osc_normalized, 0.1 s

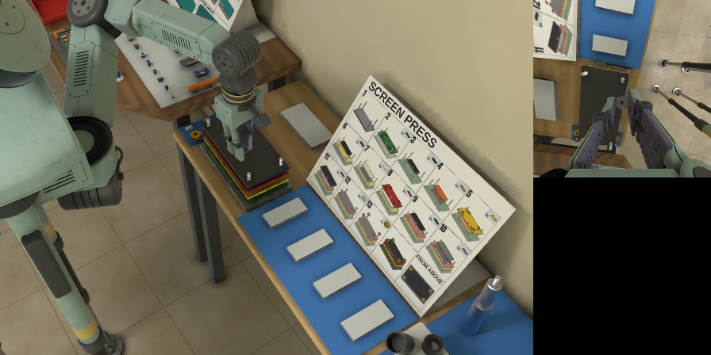R 542 -29 170, 0 1 -100, -99 -17 0, 19. Camera 154 -799 1099, 32 55 -77, 86 -51 -1

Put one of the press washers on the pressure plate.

[0.003, -0.026, -0.038, 0.000, 0.000, 0.000, 0.75]
